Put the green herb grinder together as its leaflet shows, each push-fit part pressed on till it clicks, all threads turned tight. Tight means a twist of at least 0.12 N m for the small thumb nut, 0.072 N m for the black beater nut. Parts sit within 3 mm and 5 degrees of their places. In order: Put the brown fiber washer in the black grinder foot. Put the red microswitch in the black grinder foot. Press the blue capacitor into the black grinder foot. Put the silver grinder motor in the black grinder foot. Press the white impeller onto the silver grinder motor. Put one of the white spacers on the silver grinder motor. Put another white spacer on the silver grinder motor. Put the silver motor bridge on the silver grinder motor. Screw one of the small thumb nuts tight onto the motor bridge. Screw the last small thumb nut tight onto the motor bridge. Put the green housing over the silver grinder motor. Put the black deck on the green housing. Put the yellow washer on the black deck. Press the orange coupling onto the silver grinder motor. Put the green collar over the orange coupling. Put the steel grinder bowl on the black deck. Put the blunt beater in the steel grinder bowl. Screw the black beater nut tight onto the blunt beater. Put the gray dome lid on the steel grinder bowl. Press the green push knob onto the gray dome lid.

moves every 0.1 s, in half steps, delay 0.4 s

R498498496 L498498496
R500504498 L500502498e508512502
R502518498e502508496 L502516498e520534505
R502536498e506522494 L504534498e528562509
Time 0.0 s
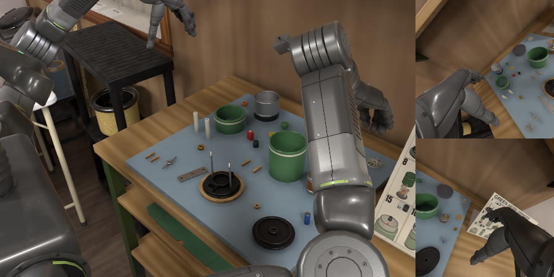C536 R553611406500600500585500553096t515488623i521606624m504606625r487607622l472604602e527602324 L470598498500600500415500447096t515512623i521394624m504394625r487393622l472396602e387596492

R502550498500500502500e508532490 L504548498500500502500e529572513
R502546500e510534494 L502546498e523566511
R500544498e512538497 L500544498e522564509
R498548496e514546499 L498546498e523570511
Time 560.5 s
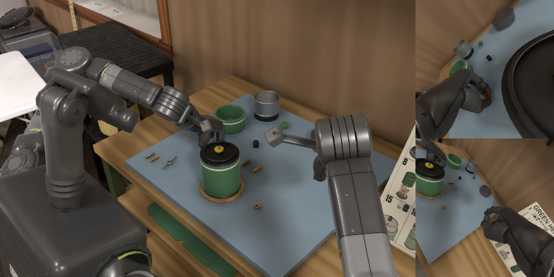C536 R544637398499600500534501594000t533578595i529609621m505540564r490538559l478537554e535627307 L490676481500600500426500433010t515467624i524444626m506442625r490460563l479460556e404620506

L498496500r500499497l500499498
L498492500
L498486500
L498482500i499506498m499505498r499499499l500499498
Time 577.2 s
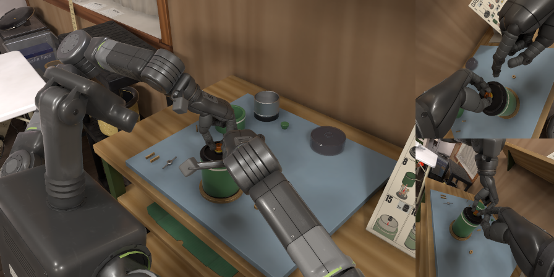C536 R505638418499594535500465594000t533578595i528608622m505540564r490538559l478537554e537626312 L495644448500600500402500482009t517466624i525443626m506442626r490457556l478458551e413606498

R592498458474524503500e498496496
R586500462476522503500
R572500467480520501500
R557500475484516501500
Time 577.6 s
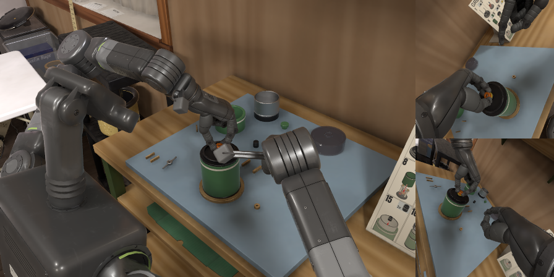C536 R526637406500599516519484597000t533578595i529610622m505540564r490538559l478537554e534628306 L495644449500600500402500482009t517466624i525443626m506442626r490457556l478458551e413606498

R537498484490510500500 Lt499487496i498508497
R516498493494506500500
hold
hold
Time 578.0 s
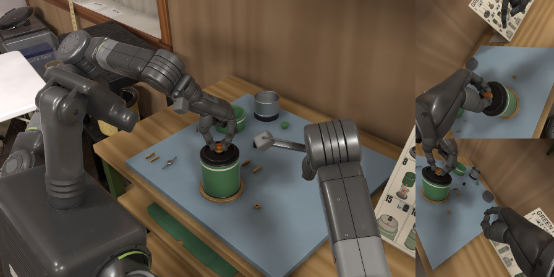C536 R541638399499600503531497595000t533578595i529610622m505540564r490538559l478537554e534628306 L495644448500600500402500482009t517466624i525443626m506442626r490457556l478458551e413606498

hold
hold
hold
hold
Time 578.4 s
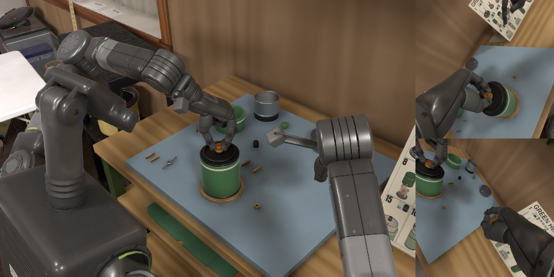C536 R544638398499600500534501594000t533578595i529610622m505540564r490538559l478537554e535627307 L495644448500600500402500482009t516467624i524444626m506442626r490457556l478458551e413606498

hold
R496496502
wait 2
R498498500
hold
Lt500493498i499503499m500504498
Lt501500500i500500501m500501500
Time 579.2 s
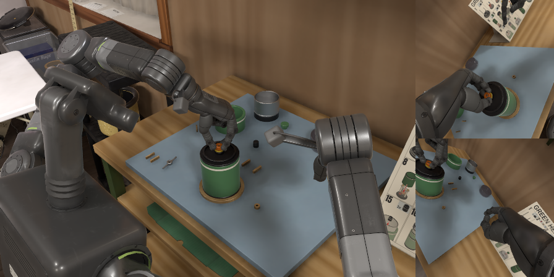C536 R544638398499600500534501594000t533578595i529610622m505540564r490538559l478537554e535627307 L495644448500600500402500482009t516467624i524444626m506442626r490457556l478458551e413606498

Lt500501500i500499500m500499500
Lt500501500i500499499m500498500
Lt500502500i500498499m500498500
Lt500502500i500497500m500497500
Lt499505500i499491500m500494500r500502503l500501503
Lt499503500i499493500r500501503
Lt499500500m500497500r500502506l501502506
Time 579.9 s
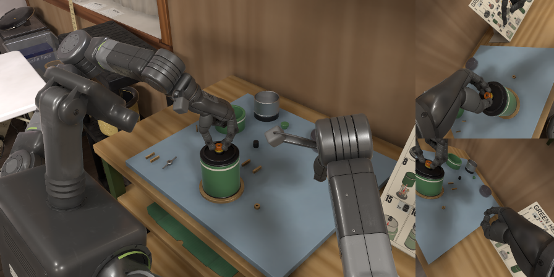C536 R544638398499600500534501594000t533578595i529610622m505540564r490538559l478537554e535627307 L495644448500600500402500482014t516469625i525442626m506440626r490457556l478458551e413606498

Lr500501505l500501503
Li500501500r500500504
Lr500500502l500500502
Lr500500502
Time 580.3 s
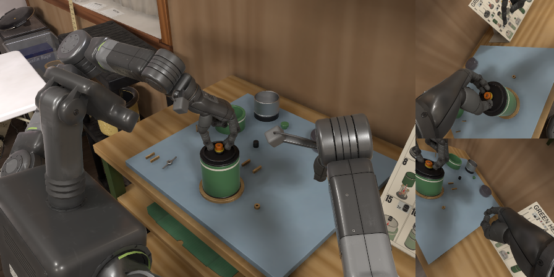C536 R544638398499600500534501594000t533578595i529610622m505540564r490538559l478537554e535627307 L495644448500600500402500482024t515473625i524434626m506434626r490459560l478460554e413606498

hold
Lr500500502l501500502
L496496500t500501500i500498500m500499500r500501501
L496486500t500507500i500493500m500494500
L498474502t500513500i500488500m500488500
L500468506500494500500t500516500i500484500m500484500
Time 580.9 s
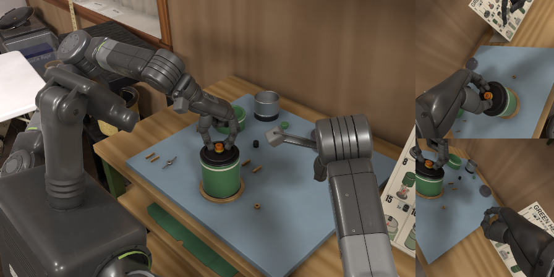C536 R544638398499600500534501594000t533578595i529610622m505540564r490538559l478537554e535627307 L495644448500600500402500482022t515472625i524435626m506434626r490459565l478460558e413606498

L499470512500490500500t500517499i500483499m500483499
L499478526500486500500t500518499i500483499m500483499
L502486540500486500500t500518500i500483500m500483500
L505492554500484500500t500517499i500487500m500483500
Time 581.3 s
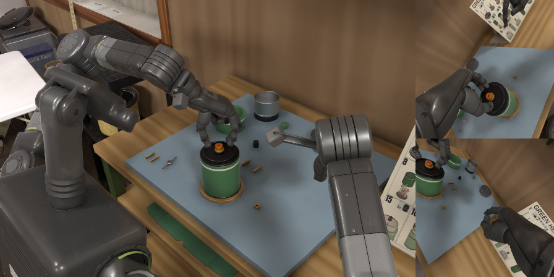C536 R544638398499600500534501594000t533578595i529610622m505540564r490538559l478537554e535627307 L495641449500600500402500482041t515481625i524425626m506425626r490460566l479461559e412605497

L507498564500484498500t501511498i500490499m500488500
L506504572500486498500i500494499
L506508576500486500500
L506510578500486500500t500501500e487516511
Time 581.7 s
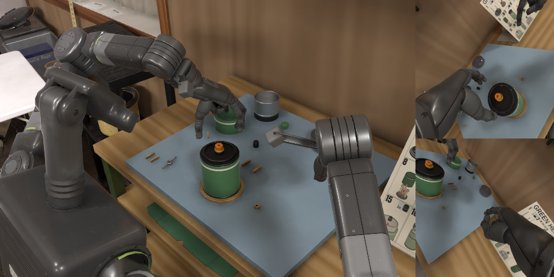C536 R544638398499600500534501594000t533578595i529610622m505540564r490538559l478537554e535627307 L496637456499600500404499471092t515507624i524400626m507400626r490460566l479461559e411604497

L508510576502488500500e486512509
L508514576502488500500
L508516574500488500500
L506518576500488500500
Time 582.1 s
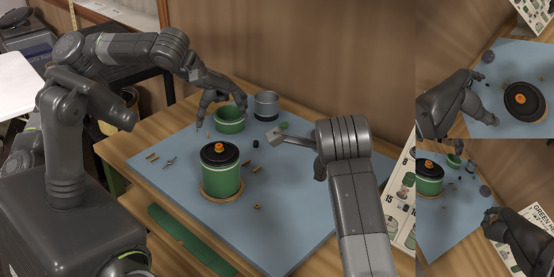C536 R544638398499600500534501594000t533578595i529610622m505540564r490538559l478537554e535627307 L498639471500600499408500461096t515512623i524396625m507394625r490460566l479461559e408608500

L506518574500488498500
L506520574500488498500
L506524574502488500500
L506526572502488500500e500514506
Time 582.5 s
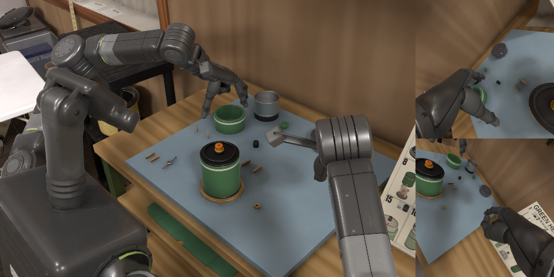C536 R544638398499600500534501594000t533578595i529610622m505540564r490538559l478537554e535628307 L500643487499600500411499454096t515512623i524396625m507394625r490460566l479461559e406612502

L509528571500486500500e502512504
L507528566500486498500
L505532558500486500500
L504530546502486500500
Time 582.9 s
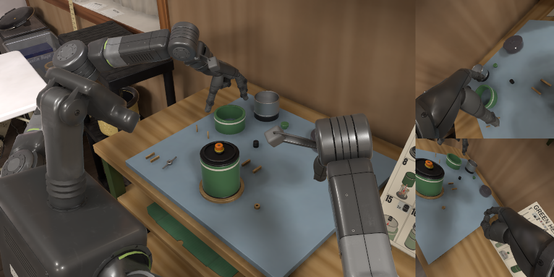C536 R544638398499600500534501594000t533578595i529610622m505540564r490538559l478537554e535627307 L502648502499600500416499446096t515512623i524396625m507394625r490460566l479461559e405616504

L502530534502486500500
L501528520502488498500
L500526508500490498500
L498524502
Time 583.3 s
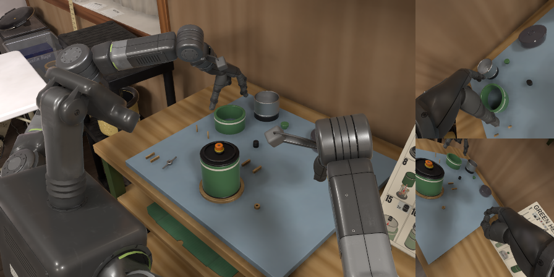C536 R544638398499600500534501594000t533578595i529610622m505540564r490538559l478537554e535628307 L504654514499600499421499438096t515512623i524396625m507394625r490460566l479461559e406619505

L498518500
L498508500
hold
hold
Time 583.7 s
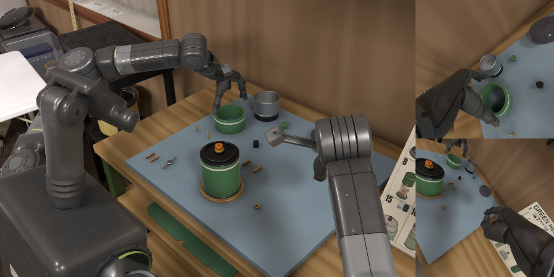C536 R544638398499600500534501594000t533578595i529610622m505540564r490538559l478537554e535628307 L504660517500600500426500433096t515512623i524396625m507394625r490460566l479461559e407621505

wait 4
L496518500
L496536500
L496542500
L496528500e500506502
L496516500
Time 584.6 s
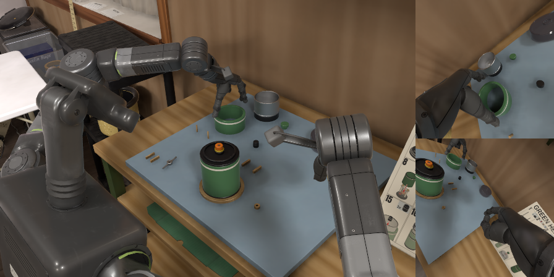C536 R544638398499600500534501594000t533578595i529610622m505540564r490538559l478537554e535628307 L504661517500600500426500433096t515512623i524396625m507394625r490460566l479461559e407622506

hold
hold
hold
Lt500498501i500501500m500503500
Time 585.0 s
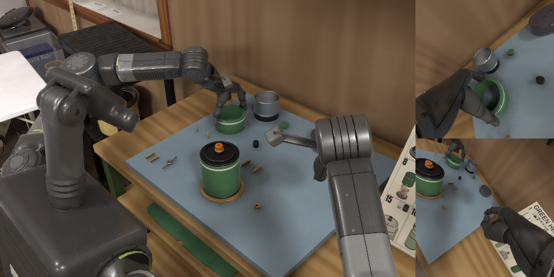C536 R544638398499600500534501594000t533578595i529610622m505540564r490538559l478537554e535628307 L504669517500600500426500433096t515512623i524396625m507394625r490460566l479461559e406624507

Lt500495501m500505500
Lt500496501
Lm500505500
Lm500505500
Lm500505500
Lm500505500
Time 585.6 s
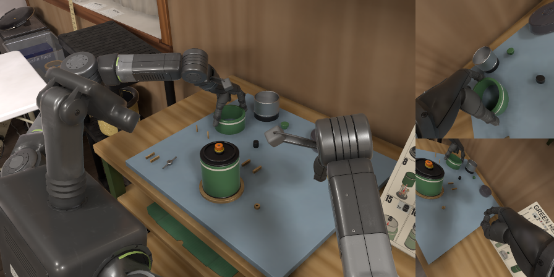C536 R544638398499600500534501594000t533578595i529610622m505540564r490538559l478537554e535628307 L504669517500600500426500433096t515510624i524396625m507396625r490460566l479461559e406624507

Lt500489502i500503501m500503500
Lr500499498l500500499
Lt500488502i500503501m500503500l500500498
Li500504501m500505500r500500497l500500498
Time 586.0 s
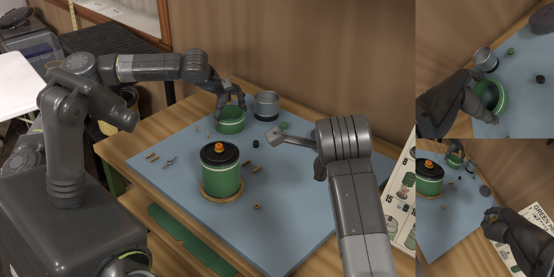C536 R544638398499600500534501594000t533578595i529610622m505540564r490538559l478537554e535628307 L504669517500600500426500433095t515510624i524397625m506402625r490460566l479461559e406624507

Lt500489502i500505501m500506500r500500498l500500498
Lt500488502m500507500r500500498
hold
L498488500t500485502i499504501m500509500l500500499
L498470498
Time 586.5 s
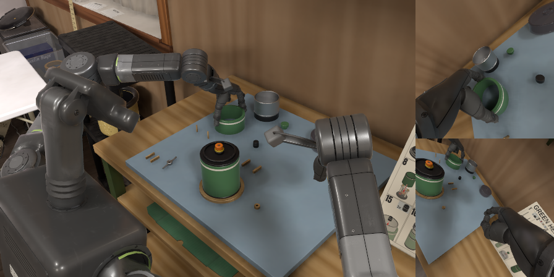C536 R544638398499600500534501594000t533578595i529610622m505540564r490538559l478537554e535628307 L504669517500600500426500433092t515506624i524398625m506401625r490459564l479460558e406624507

L497452486t500482502i500507502m500512500r500499499
L494440466t499481502i500508502
L491436443500502500500t499480502i500509502m500513500r500499499l501499499
L490430425t500479502i499509502m500514500
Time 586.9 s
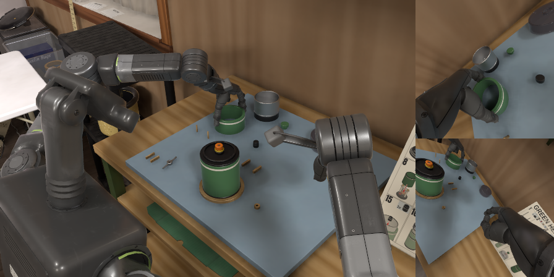C536 R544638398499600500534501594000t533578595i529610622m505540564r490538559l478537554e535628307 L504669517500600500426500433090t516505624i524400626m507402625r490460562l478460556e406624507

L488432413t500477502i499509502r500500499e507452480
L486434409t501476502m500515500l500500499
L485436405t501475502i499510502
L485440403t501473501i499511502m500516499r500500499
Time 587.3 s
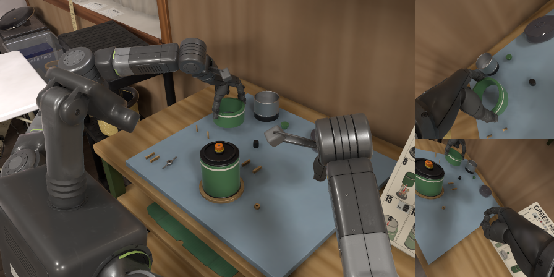C536 R544638398499600500534501594000t533578595i529610622m505540564r490538559l478537554e535628307 L503658511500600500425500433089t515505625i524400626m506402625r490459561l478460555e406620505

L485444401
L485448399500502500500t501471501i499512502m500517499l500500499
L485452395t501470501m500518499r499499499e524452463
L483456395
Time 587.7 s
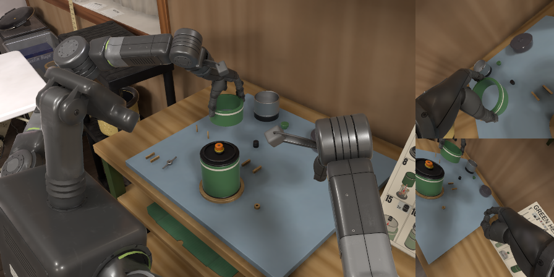C536 R544638398499600500534501594000t533578595i529610622m505540564r490538559l478537554e535627307 L501644490500600500425500434089t515505625i524400626m506402625r490459560l479460554e408608500

L483466399t501468501i499513503m499520499
L485480407t501466501r500500499
L488500423t501465500i499515503m500521499l500499499
L491518443498502500500
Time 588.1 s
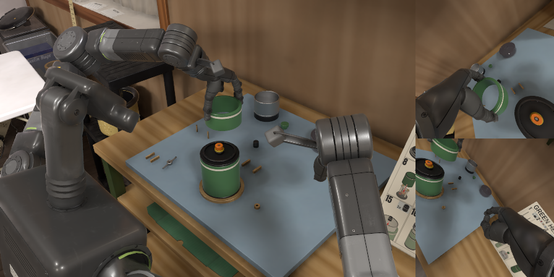C536 R544638398499600500534501594000t533578595i529610622m505540564r490538559l478537554e535627307 L498634469500600500425500434088t515504625i524401626m506402625r490458559l478460553e413599493

L494530468t501462500i499517503r500500499
L495532486t501461499m500521498e508504498
L496522496t502460499i498518503m500522498
L496508500t502459499m500523498r500499499
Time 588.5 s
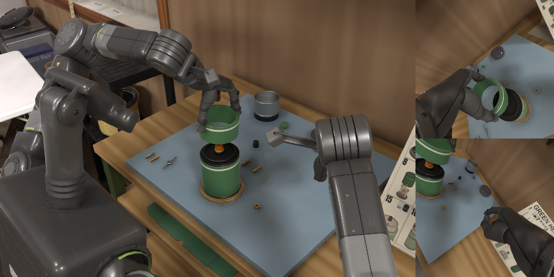C536 R544638398499600500534501594000t533578595i529610622m505540564r490538559l478537554e535627307 L496632452500600500425500434089t515505624i524400626m506403626r490458558l478459553e418595487

Lt502458498i498519503m500524498l501500499
Lt502456498i499520503
hold
Lt502454497i498521503m500526497r500500499
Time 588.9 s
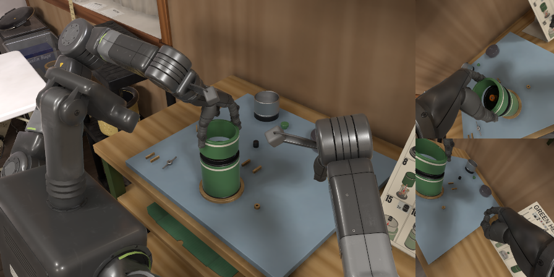C536 R544638398499600500534501594000t533578595i529610622m505540564r490538559l478537554e535627308 L495637448500600500424500435088t515504625i524400626m506402626r490458558l478459552e419595488

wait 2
L498498500
L496502500500500496500
L496504498500500494500
L496504500
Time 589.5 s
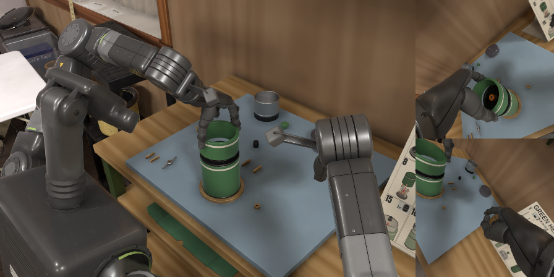C536 R544638398499600500534501594000t533578595i529610622m505540564r490538559l478537554e535627307 L495638449500600500424500435088t515504625i524400626m506402626r490457556l479459551e419595488

L498504500
L498504500
L498504500
L496502500
L496502500
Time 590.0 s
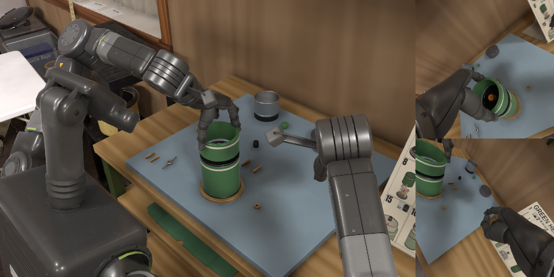C536 R544638398499600500534501594000t533578595i529610622m505540564r490538559l478537554e535627307 L495639448503600500424502435088t515504625i524400626m506402626r490457556l479459551e418596488

L498502500
L498502500
L498502500
hold
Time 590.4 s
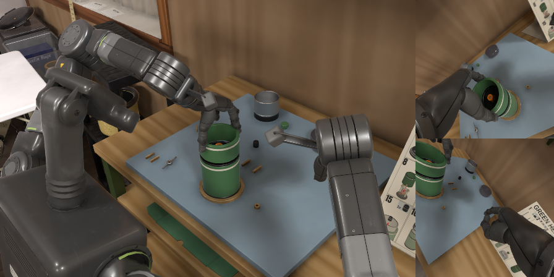C536 R544638398499600500534501594000t533578595i529610622m505540564r490538559l478537554e535627307 L495640448503600500424502435088t515504625i524400626m506402626r490457556l479459551e418596489

hold
hold
hold
L498502502
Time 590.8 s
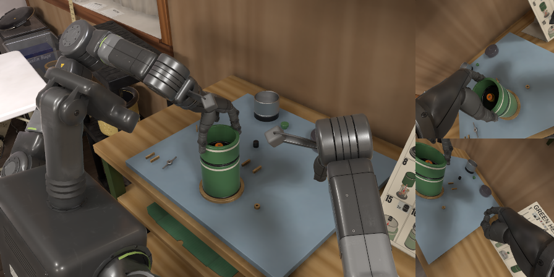C536 R544638398499600500534501594000t533578595i529610622m505540564r490538559l478537554e535627307 L495641448503600500424502435088t515504625i524400626m506402626r490457556l479459551e419597489

L498506502
L496508500
L496512500
L498514502
L498516502
L498520502
L496522502
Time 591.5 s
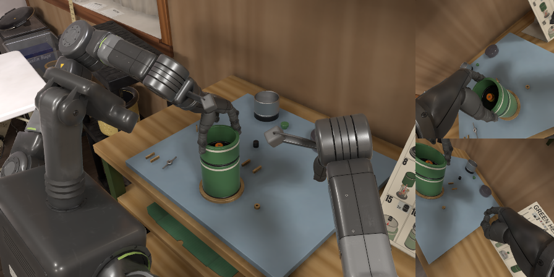C536 R544638398499600500534501594000t533578595i529610622m505540564r490538559l478537554e535627308 L495641448503600500424502435088t515504625i524400626m506402626r490457556l479459551e419597489

L496526502t502453497i499521503m500524498l500499500
L498526502
L498530502
L498532502
L500500502500500500500
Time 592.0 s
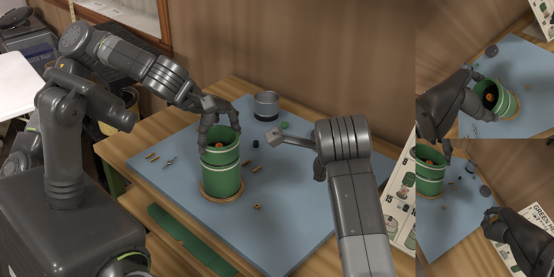C536 R544638398499600500534500594000t533578595i529610622m505540564r490538559l478537554e535627308 L495641448504600500424503435088t515504625i524400626m506402625r490457556l479459551e419597489

L500500502500500502500
R500498502 L500502502
hold
hold
hold
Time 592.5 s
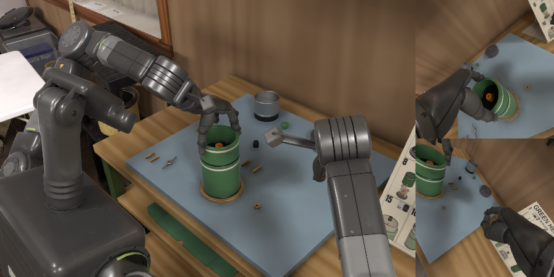C536 R544638398499600500534500594000t533578595i529610622m505540564r490538559l478537554e535628308 L495641448504600499424502435088t515504625i524400626m506402626r490457556l478458551e419597489

L498500502502502502500t502459499i499518503m500520499
L498498500t500483502i499507502m500509500
Lt500501500i500500501m500499500
Li500501500
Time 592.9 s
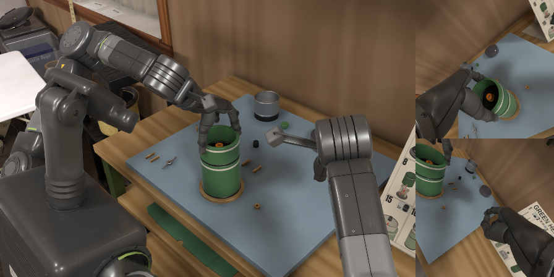C536 R544638398499600500534500594000t533578595i529610622m505540564r490538559l478537554e535628308 L496641448503600499424502435088t515504625i524400626m506402626r490457556l478458551e419597489

Lt500501500i500499500m500498500
L496498500m500498500
Lt500503500i500499500m500495500r500500501
Lt500504499i500498499m500494500r500502504l500500503
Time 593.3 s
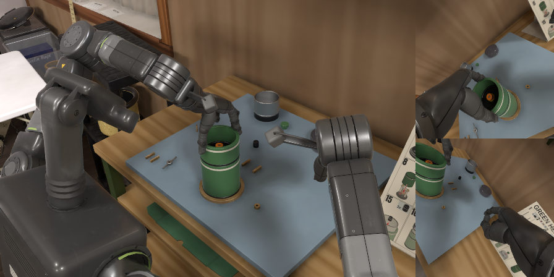C536 R545638398499600500534501594000t533578595i529610622m505540564r490538559l478537554e535628308 L496641448503600500424502435092t515507624i524399626m506401626r490457556l478458551e419597489

Lt500504499i500497499r500501504l501502505
Li500496499r500503504l501503506
L496488500t500493502i500501500m501502500r500501506l501502505
L496468500t500489503i500505501m501504500r500500504l500501502
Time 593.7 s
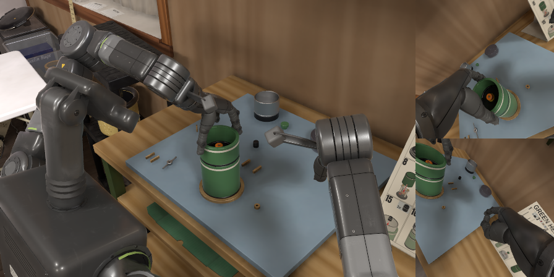C536 R544638398499600500534501594000t533578595i529610622m505540564r490538559l478537554e535628307 L495641448503600500424502435096t515511623i524397625m506396626r490458558l478458552e419597489

L500452504t500489503i500505502m500504501r500499501
L504452510t500502500i500499500m500501500r500500502l500500501
L511464527i500498500
L520476549500498500500
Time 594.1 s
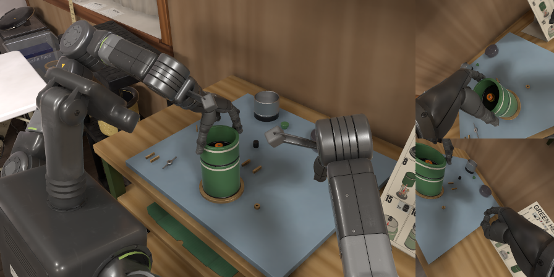C536 R544638398499600500534501594000t533578595i529610622m505540564r490538559l478537554e535628307 L495639448502600500424502435096t515509624i524397625m506395626r490460564l479461558e419597489

L530488574e495514514
L540496588e497518516
L545502598500500500500
L545508602
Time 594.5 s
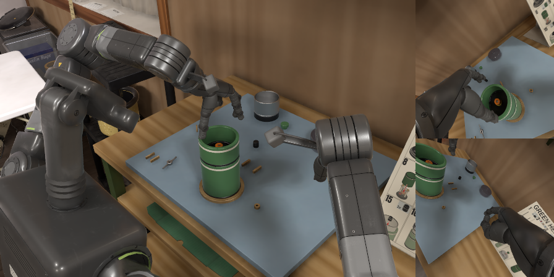C536 R544638398499600500534500594000t533578595i529610622m505540564r490538559l478537554e535627307 L497631452502600500424502435095t515507624i524398625m506398626r490460566l479461559e418595488

L545512602
L543514600
L543518600502498500500e520526507
L543520598e526526503
